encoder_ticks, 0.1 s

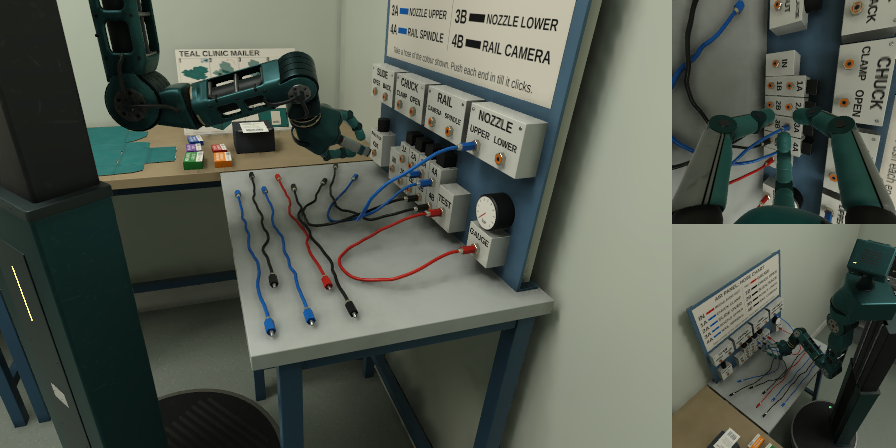R joints 55 -7 113 36 -97 -6, 411 -218 164, 85 -25 -47, 18 -69 70, 26, tips 0 -22 153, 18 10 153, -19 11 152. Torso joints 840. Base. Camera -360 -697 444, 73 50 -46, 57 -82 2
2673,1972,3331,2458,940,1976,26,0,-22,153,18,10,153,-19,11,152,840,0,0,2048

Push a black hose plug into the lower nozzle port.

2593,1985,3277,2459,946,1994,26,0,-21,152,18,11,153,-19,11,153,840,0,0,2048
